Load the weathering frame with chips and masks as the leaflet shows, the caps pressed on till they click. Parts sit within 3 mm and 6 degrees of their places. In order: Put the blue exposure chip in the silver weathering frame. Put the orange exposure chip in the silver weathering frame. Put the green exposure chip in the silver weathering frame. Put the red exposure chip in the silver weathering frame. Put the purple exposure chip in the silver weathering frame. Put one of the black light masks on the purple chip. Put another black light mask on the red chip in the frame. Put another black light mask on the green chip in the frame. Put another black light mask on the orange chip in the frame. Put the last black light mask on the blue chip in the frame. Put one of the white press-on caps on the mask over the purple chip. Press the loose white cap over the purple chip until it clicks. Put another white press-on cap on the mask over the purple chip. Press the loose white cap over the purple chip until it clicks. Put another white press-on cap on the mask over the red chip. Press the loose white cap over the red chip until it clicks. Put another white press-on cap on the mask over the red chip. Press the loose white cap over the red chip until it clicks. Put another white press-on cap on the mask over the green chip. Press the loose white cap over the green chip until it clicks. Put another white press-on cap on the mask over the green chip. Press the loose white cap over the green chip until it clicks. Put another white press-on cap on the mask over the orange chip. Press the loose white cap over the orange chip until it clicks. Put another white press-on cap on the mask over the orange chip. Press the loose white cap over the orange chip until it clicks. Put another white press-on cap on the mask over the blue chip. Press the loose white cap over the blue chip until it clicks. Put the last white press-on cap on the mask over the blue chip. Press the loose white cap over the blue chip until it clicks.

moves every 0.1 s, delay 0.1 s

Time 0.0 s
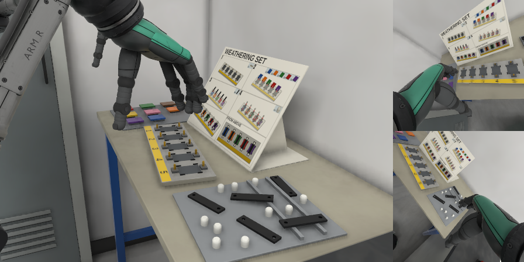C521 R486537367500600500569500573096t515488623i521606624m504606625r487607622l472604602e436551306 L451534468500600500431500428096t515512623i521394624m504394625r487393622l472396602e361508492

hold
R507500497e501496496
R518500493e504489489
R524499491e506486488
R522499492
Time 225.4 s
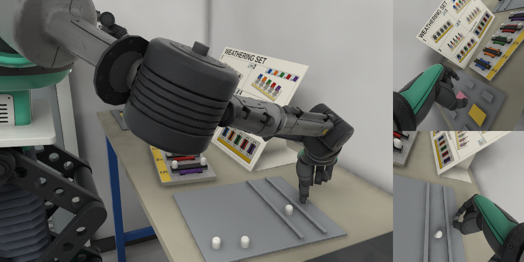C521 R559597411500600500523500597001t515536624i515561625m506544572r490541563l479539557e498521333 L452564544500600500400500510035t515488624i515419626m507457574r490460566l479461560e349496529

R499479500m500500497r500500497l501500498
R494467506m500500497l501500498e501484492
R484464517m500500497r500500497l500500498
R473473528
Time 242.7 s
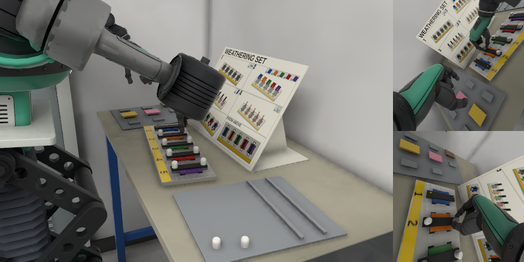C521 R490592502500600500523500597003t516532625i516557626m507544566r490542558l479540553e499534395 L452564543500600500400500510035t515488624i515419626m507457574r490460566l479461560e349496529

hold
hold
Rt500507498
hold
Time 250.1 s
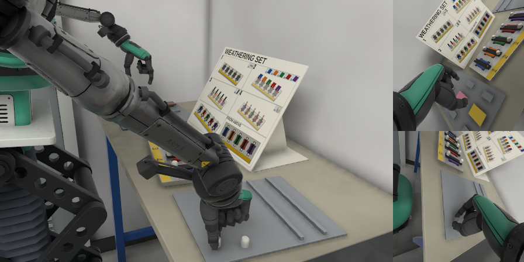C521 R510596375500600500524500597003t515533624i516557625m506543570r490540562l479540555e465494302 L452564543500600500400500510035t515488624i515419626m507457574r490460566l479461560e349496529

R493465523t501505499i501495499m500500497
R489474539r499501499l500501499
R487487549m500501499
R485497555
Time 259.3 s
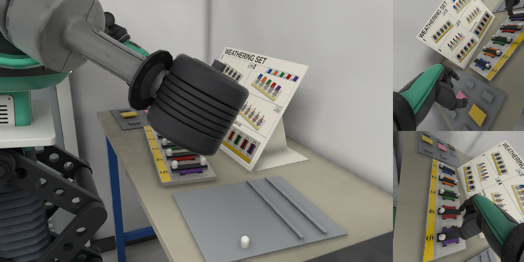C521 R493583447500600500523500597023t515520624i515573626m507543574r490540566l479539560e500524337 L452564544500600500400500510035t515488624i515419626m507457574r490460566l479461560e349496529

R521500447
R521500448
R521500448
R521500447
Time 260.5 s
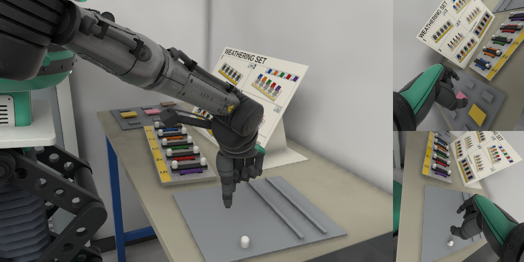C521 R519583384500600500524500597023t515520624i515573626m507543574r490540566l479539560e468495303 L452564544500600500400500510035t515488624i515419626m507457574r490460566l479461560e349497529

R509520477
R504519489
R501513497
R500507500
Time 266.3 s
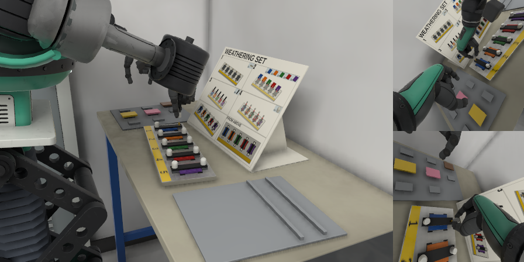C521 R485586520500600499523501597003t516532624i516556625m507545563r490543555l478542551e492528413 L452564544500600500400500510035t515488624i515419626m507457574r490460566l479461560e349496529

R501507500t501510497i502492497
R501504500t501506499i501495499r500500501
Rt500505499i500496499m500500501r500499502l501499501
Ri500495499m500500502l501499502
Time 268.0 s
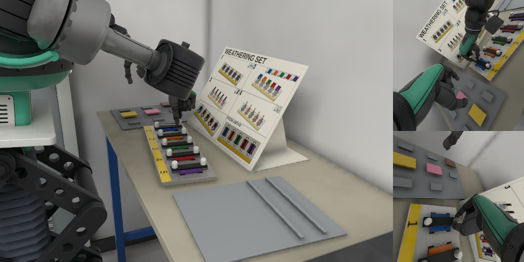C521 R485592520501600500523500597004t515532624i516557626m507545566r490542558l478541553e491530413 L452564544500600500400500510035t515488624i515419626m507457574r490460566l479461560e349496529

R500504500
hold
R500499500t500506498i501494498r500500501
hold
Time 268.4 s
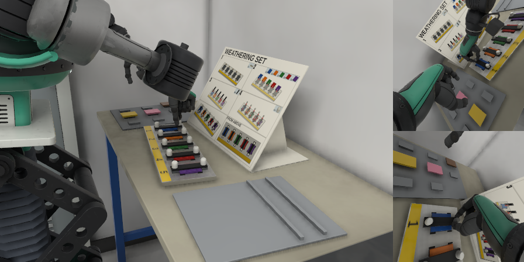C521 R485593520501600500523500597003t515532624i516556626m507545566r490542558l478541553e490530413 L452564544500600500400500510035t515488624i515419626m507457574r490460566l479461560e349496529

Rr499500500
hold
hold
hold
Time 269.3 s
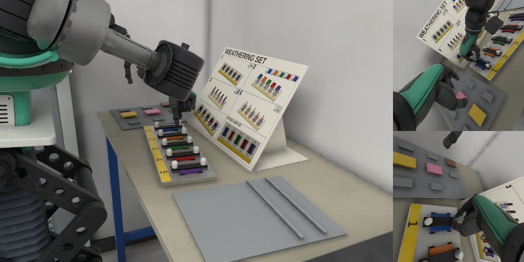C521 R485592520500600500523500597005t515531624i516558626m507545566r489542559l478541553e491530413 L452564544500600500400500510035t515488624i515419626m507457574r490460566l479461560e349496529

R500498500t500497500i500502500
R500492499t500497500i500503500
R499486497t500499500i499505499m500500502r500500502l500500501
R499488492t500501500m500498504l500499504
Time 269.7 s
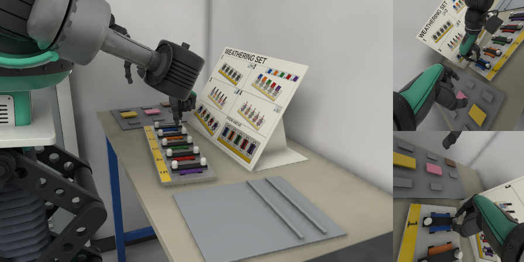C521 R485590520500600500523500597010t515528624i516560626m507545566r489542559l478541553e492530412 L452564544500600500400500510035t515488624i515419626m507457574r490460566l479461560e349496529

R500493487t500502500
R500498488m499500505r500500502l501499503
R500501493l501499503
R499506497m500500502r500500502
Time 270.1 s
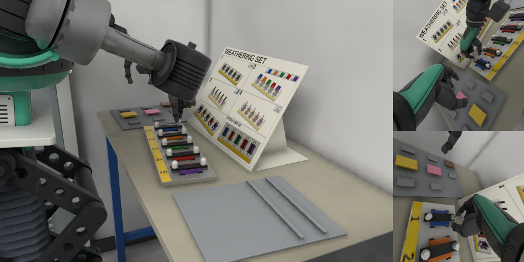C521 R485588516500600500523500597009t515530624i515564625m506543572r490541562l478540557e494530408 L452564543500600500400500510035t515488624i515419626m507457574r490460566l479461560e349496529

R500509498m500500502r500500502
Rr500500502
R500506498
Ri500500501r500499501
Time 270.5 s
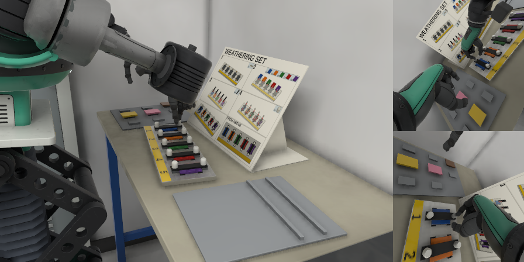C521 R485589516500600501523499597009t515530624i515564625m506543574r490541564l479539559e494531408 L452564543500600500400500510035t515488624i515419626m507457574r490460566l479461560e349496529

Rr500499501
hold
R500500499t500493500i500507500r500500501
R500488499t500488500i500515500
R500472500t500483500i500523499
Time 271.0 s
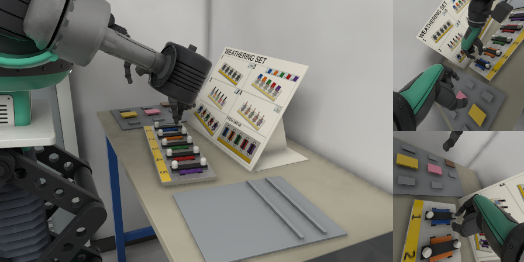C521 R485589515500600500523500597014t515526624i515567625m506544574r490540566l479539560e495530408 L452564543500600500400500510035t515488624i515419626m507457574r490460566l479461560e349496529

R500457500t500485500i500516500e510480501
R500451498i500506500
R500449497t500496500
R503456488
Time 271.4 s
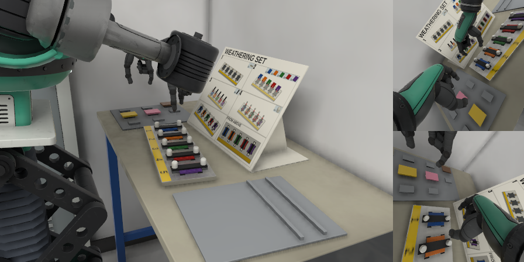C521 R485572515500600500523500597040t515510624i515585625m506544574r490541566l479539560e499522407 L452564544500600500400500510035t515488624i515419626m507457574r490460566l479461560e349496529

R508467474
R514481461
R515492454e518498457
R515500456e515500457
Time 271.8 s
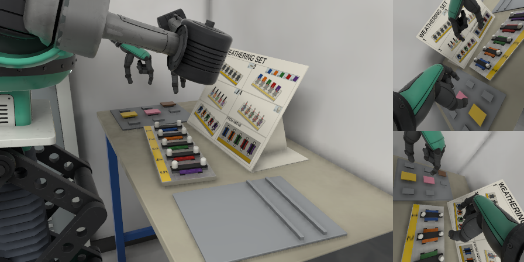C521 R488560506500600500523500597040t515509624i515585625m506544574r490541566l479539560e504520400 L452564544500600500400500510035t515488624i515419626m507457574r490460566l479461560e349496529

R512505462e510501462
R509509473
R505509485
R502508494
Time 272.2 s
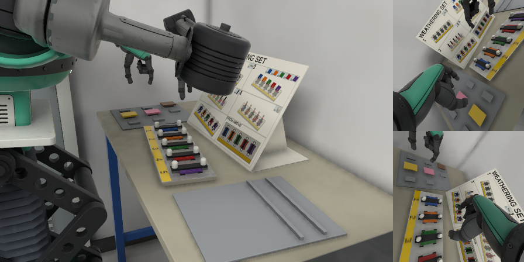C521 R493562490500600500523500597040t515509624i515585625m506544574r490541566l479539560e509521383 L452564543500600500400500510035t515488624i515419626m507457574r490460566l479461560e349496529

R500506498
R500503499
hold
hold
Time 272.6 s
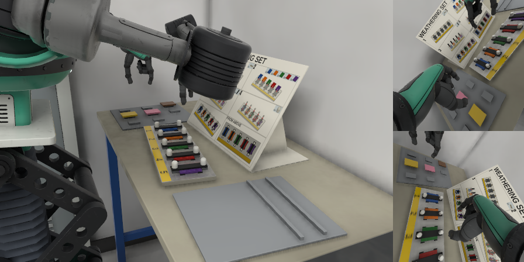C521 R494564489500600500523500597040t515509624i515585625m506544574r490541566l479539560e509522383 L452564544500600500400500510035t515488624i515419626m507457574r490460566l479461560e349496529

hold
hold
hold
hold
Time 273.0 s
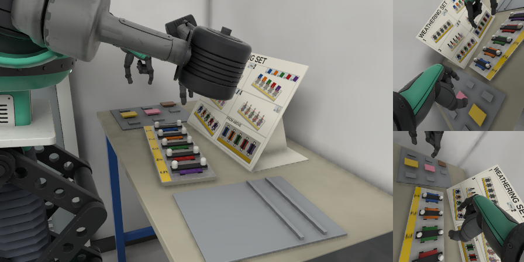C521 R494564489500600500523500597040t515509624i515585625m506544574r490541566l479539560e509522383 L452564544500600500400500510035t515488624i515419626m507457574r490460566l479461560e349496529

hold
hold
hold
hold
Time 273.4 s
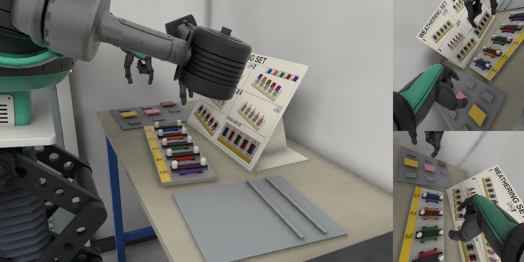C521 R494564489500600500523500597040t515509624i515585625m506544574r490541566l479539560e508522383 L452564544500600500400500510035t515488624i515419626m507457574r490460566l479461560e349496529

done
